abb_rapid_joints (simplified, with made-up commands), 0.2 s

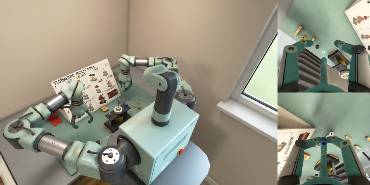R joints 84 46 -88 86 -128 106 2, 550 -299 101, 0 0 -100, -100 -9 0, 14, tips 0 -15 146, 13 7 146, -13 7 146. L joints 90 33 -85 114 -127 115 30, 443 118 168, 0 0 -100, 98 -21 0, 66, tips 0 41 146, 35 -20 146, -36 -20 147. Torso joints 380. Base. Camera -207 390 986, 50 -56 -67, -70 -71 6
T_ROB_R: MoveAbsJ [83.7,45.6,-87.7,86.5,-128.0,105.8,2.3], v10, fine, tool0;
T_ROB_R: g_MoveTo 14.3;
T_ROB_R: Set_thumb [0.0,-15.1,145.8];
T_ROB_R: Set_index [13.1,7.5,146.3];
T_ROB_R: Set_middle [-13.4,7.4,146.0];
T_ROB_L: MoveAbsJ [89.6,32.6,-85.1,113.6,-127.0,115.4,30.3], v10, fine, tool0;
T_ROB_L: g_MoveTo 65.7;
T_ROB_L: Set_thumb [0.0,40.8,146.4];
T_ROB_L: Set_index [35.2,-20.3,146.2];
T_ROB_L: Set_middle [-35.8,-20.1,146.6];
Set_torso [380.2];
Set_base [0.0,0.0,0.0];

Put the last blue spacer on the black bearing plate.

T_ROB_R: MoveAbsJ [83.7,45.6,-87.9,86.9,-128.4,105.8,2.7], v10, fine, tool0;
T_ROB_R: g_MoveTo 0.0;
T_ROB_R: Set_thumb [0.0,-5.9,141.5];
T_ROB_R: Set_index [0.2,0.3,139.0];
T_ROB_R: Set_middle [-0.3,0.4,138.8];
T_ROB_L: MoveAbsJ [89.7,36.6,-86.1,113.7,-126.9,114.4,26.9], v150, fine, tool0;
T_ROB_L: Set_thumb [0.0,40.9,146.3];
T_ROB_L: Set_index [35.1,-20.0,146.1];
T_ROB_L: Set_middle [-35.6,-20.0,146.6];
